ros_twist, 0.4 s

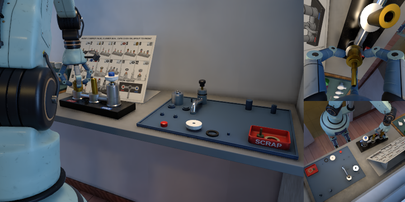R 360 281 82, 0 0 -100, -99 12 0, 46, tips 0 -31 132, 27 16 132, -27 16 133. Base. Camera -257 -404 308, 83 46 -32, 48 -88 -2

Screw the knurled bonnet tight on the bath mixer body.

twist: {linear: {x: 0.000, y: 0.000, z: 0.000}, angular: {x: 0.00, y: 0.01, z: 1.47}}
gripper: {position: 0.046}
thumb: {thumb_x: 0.000, thumb_y: 0.000, thumb_z: 0.000}
index: {index_x: 0.000, index_y: 0.000, index_z: 0.000}
middle: {middle_x: 0.000, middle_y: 0.000, middle_z: 0.000}
cmd_vel: {linear: {x: 0.000, y: 0.000}, angular: {z: 0.000}}
